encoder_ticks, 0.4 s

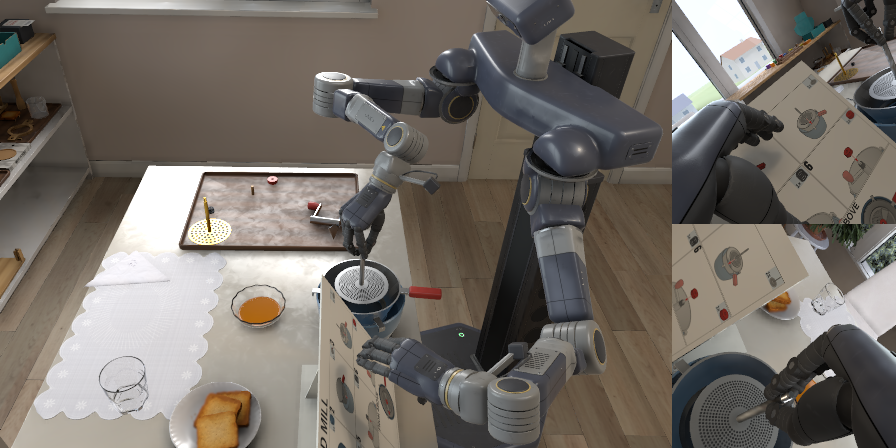R joints 4 95 -85 101 60 -84 76, 423 104 227, 1 2 -100, 93 38 2, 1, tips 15 36 124, 24 50 126, 6 53 126, -10 42 59, -21 40 54. L joints 69 61 -38 60 105 -104 -65, 473 408 221, 15 -48 -87, -51 72 -48, 96, tips 15 12 123, 21 -106 124, 4 -106 125, -13 -107 122, -28 -104 102. Torso joints 515. Base. Camera 771 953 992, -25 -75 -61, -95 31 2
2098,3135,1087,3201,2725,1094,2915,1,15,36,124,24,50,126,6,53,126,-10,42,59,-21,40,54,2830,2737,1614,2735,3238,869,1313,96,15,12,123,21,-106,124,4,-106,125,-13,-107,122,-28,-104,102,515,0,0,2048

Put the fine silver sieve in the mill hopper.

2100,3074,1013,3212,2645,1140,2954,0,15,42,123,23,48,125,6,49,124,-10,42,60,-22,40,54,2831,2733,1612,2734,3236,870,1308,96,15,12,123,21,-106,124,4,-106,125,-13,-107,122,-28,-104,102,519,0,0,2048
